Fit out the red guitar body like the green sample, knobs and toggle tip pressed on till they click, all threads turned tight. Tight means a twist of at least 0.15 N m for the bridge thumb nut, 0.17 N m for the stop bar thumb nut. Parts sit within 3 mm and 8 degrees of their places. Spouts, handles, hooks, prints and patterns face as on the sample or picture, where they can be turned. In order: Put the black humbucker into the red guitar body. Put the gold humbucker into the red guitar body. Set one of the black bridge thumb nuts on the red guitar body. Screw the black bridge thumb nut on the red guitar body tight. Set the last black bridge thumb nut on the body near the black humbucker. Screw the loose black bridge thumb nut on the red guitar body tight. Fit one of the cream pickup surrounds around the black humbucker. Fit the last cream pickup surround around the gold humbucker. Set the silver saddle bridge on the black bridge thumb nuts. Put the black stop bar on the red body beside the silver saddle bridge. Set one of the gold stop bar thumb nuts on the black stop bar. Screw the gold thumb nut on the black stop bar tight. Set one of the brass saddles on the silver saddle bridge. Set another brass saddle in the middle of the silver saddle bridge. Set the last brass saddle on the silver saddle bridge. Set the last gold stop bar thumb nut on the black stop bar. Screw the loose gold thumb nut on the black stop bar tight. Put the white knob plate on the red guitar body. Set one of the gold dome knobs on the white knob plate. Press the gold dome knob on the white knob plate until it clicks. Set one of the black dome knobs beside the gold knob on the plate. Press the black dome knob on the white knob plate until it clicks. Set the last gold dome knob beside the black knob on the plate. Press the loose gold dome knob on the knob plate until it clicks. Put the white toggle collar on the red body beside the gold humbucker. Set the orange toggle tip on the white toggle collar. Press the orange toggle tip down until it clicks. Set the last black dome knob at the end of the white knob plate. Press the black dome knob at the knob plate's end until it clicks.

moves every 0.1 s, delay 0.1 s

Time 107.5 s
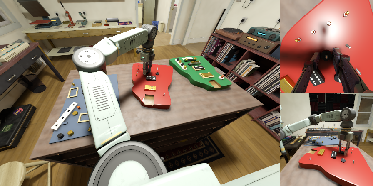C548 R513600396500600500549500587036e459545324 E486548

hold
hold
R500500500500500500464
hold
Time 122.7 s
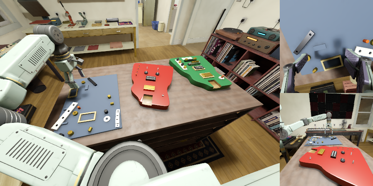C548 R407593359501600500502500400093e413552272 E486548

R469514489500483501500
R474515491500486500500
R484511494500492500500
R493506498500497500500
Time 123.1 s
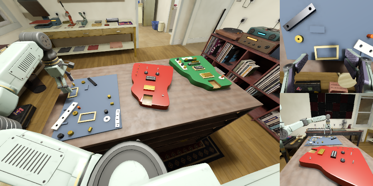C548 R394598355500600500526500404093e412555268 E486548

R499502500500499501500
hold
hold
hold
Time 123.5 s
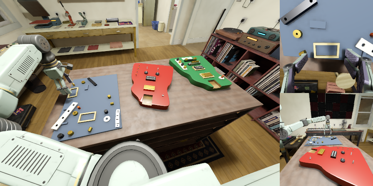C548 R392600354500600500529500404093e411555267 E486548

R500502500
R500505500
R500512500
R500518500
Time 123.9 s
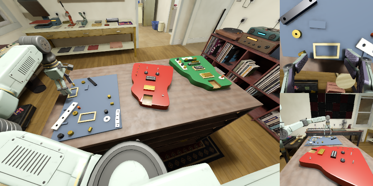C548 R392601354500600500529500404093e411556267 E486548

R500522500
R500521500
R500514500
R500508500
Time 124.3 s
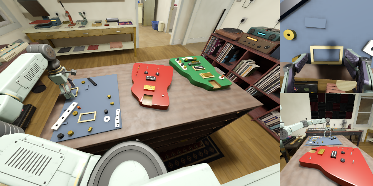C548 R392609354500600500529500404093e410560266 E486548

hold
R500501500
R500500500500500500460
R500500500500500500460
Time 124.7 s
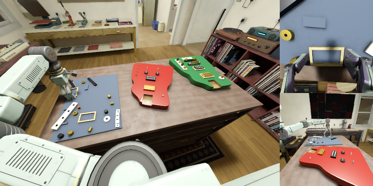C548 R392611354500600500529500404093e410561266 E486548

R500500500500500500460
R500500500500500500460
R500500500500500500460
R500500500500500500490
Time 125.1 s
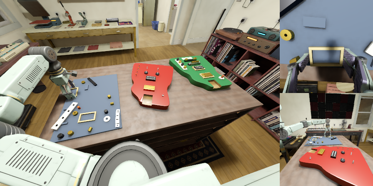C548 R392611354500600500529500404083e410561266 E486548

R500500500500500500490
R500500500500500500490
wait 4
R500497500
R500492500
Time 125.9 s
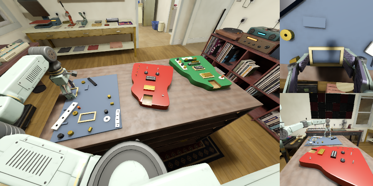C548 R392611354500600500529500404083e410561266 E486548

R503482501500499500500
R509474501500498500500
R522467504500495500500
R535467507500492500500
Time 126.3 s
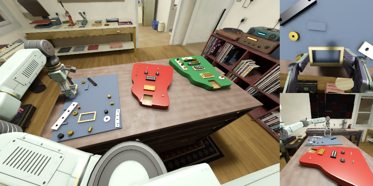C548 R395603355500600500531500405083e411557267 E486548

R545474509500489500500
R550482510500488499500
R551491510500488499500
R551497510500488499500e507489511
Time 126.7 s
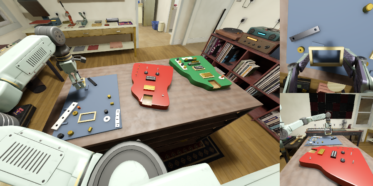C548 R414593358500600500546500411083e413550269 E486548

R551500510500487499500
R552501511500487499500
R551500510500488500500
R550500510500488500500
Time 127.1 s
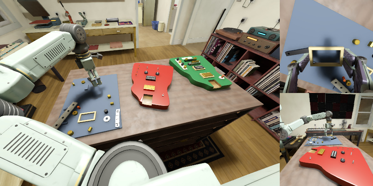C548 R435592363500600500561500421083e416546274 E486548

R551500510500488499500
R551500510500487499500
R552500510500487499500e512499525
R551500510500488500500e511505527
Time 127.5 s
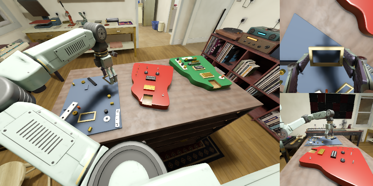C548 R456592367500600500575500434083e421542283 E486548

R552500510500488500500e514503529
R551500510500487500500
R551500510500487499500
R551500510500488499500e521505531
